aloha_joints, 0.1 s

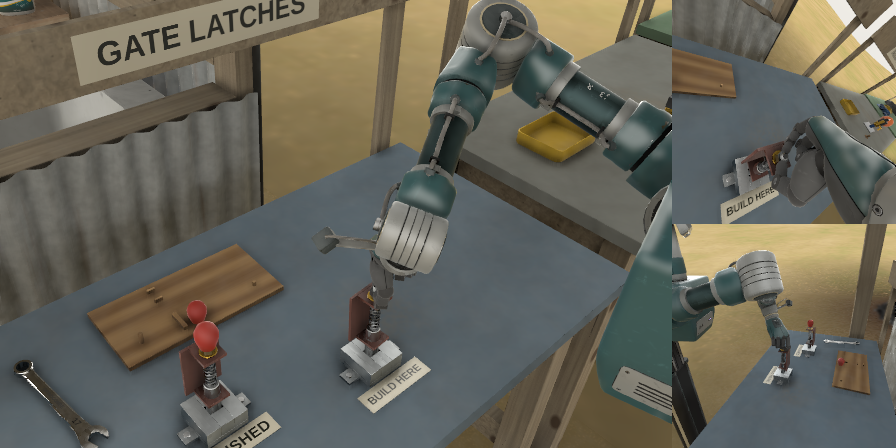R joints 109 6 -112 114 88 -100 161, 414 30 150, 0 1 -100, 54 -84 0, 5, tips 19 32 106, 19 60 109, 7 45 62, -10 43 56, -22 42 51. Torso joints 724. Base. Camera 102 683 837, 41 -68 -61, -84 -55 5
[1.904, 0.097, -1.951, 1.986, 1.536, -1.739, 2.816, 0.05, 0.019, 0.032, 0.106, 0.019, 0.060, 0.109, 0.007, 0.045, 0.062, -0.010, 0.043, 0.056, -0.022, 0.042, 0.051, 0.724, 0.000, 0.000, 0.000]

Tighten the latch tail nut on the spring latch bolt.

[1.902, 0.098, -1.952, 1.986, 1.536, -1.737, 2.810, 0.00, 0.019, 0.036, 0.104, 0.019, 0.054, 0.105, 0.007, 0.045, 0.062, -0.010, 0.043, 0.056, -0.021, 0.042, 0.051, 0.724, 0.000, 0.000, 0.000]
